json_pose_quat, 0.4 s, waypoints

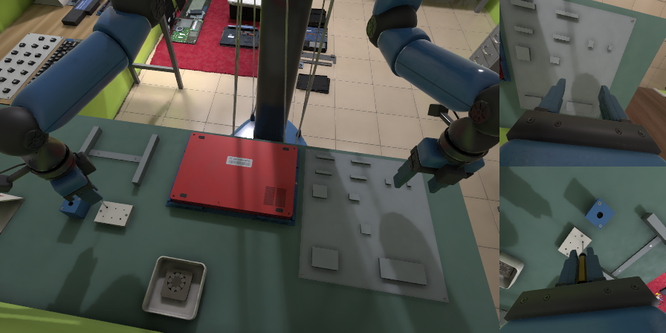R 595 -367 89, 0 1 -100, -66 -75 0, 18. L 473 336 136, 0 1 -100, 0 100 1, 63. Base. Camera 789 14 633, -51 -7 -86, -16 99 2
{"right": {"position": [0.595, -0.367, 0.089], "rotation": [0.003, -0.935, 0.355, 0.000], "gripper": 0.018}, "left": {"position": [0.473, 0.336, 0.136], "rotation": [0.002, 0.001, 1.000, 0.003], "gripper": 0.063}, "base": [0.000, 0.000, 0.000]}

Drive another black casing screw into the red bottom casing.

{"right": {"position": [0.595, -0.367, 0.086], "gripper": 0.000}, "left": {"position": [0.473, 0.337, 0.136]}}
